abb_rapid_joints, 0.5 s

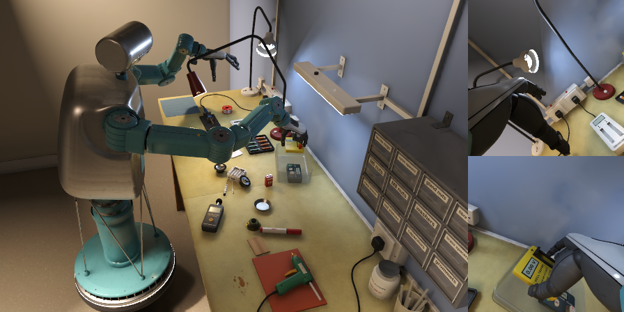R joints 95 20 -73 62 47 -70 65, 749 -145 95, 6 17 -98, 95 -31 0, 45, tips 15 6 124, 14 88 125, 6 45 63. L joints 71 45 -25 129 38 -99 44, 572 249 254, 39 0 -92, -92 0 -39, 96, tips 15 12 123, 21 -106 124, 4 -106 125. Torso joints 167. Camera 176 -1290 910, 22 79 -57, 96 -27 0
T_ROB_R: MoveAbsJ [94.5,19.6,-72.5,62.1,46.8,-70.4,64.9], vmax, fine, tool0;
T_ROB_R: g_MoveTo 45.0;
T_ROB_R: Set_thumb [14.9,6.1,124.4];
T_ROB_R: Set_index [14.5,87.7,125.5];
T_ROB_R: Set_middle [6.3,44.5,63.1];
T_ROB_L: MoveAbsJ [70.7,44.9,-25.3,129.3,37.9,-99.2,43.7], vmax, fine, tool0;
T_ROB_L: g_MoveTo 96.0;
T_ROB_L: Set_thumb [15.1,11.9,123.1];
T_ROB_L: Set_index [21.2,-105.6,124.3];
T_ROB_L: Set_middle [4.1,-106.2,125.3];
Set_torso [166.8];

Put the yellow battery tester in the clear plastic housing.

T_ROB_R: MoveAbsJ [89.9,18.1,-73.3,59.3,43.6,-65.2,65.6], vmax, fine, tool0;
T_ROB_R: g_MoveTo 30.0;
T_ROB_R: Set_thumb [15.2,20.1,123.8];
T_ROB_R: Set_index [16.3,73.3,124.8];
T_ROB_R: Set_middle [6.4,44.6,63.0];
